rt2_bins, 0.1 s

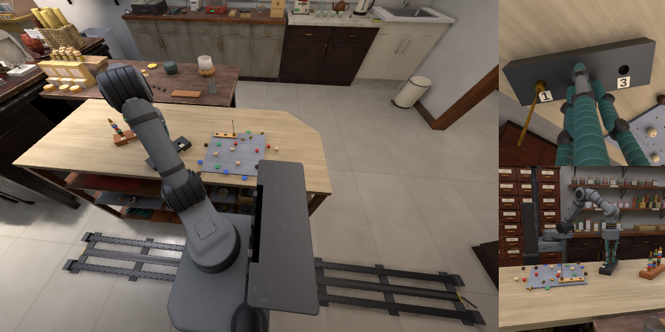R 407 -415 56, 1 0 -100, 0 -100 0, 28. Camera -52 96 661, 6 -59 -81, -100 -10 0

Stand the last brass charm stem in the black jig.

0 128 128 143 128 128 128 200
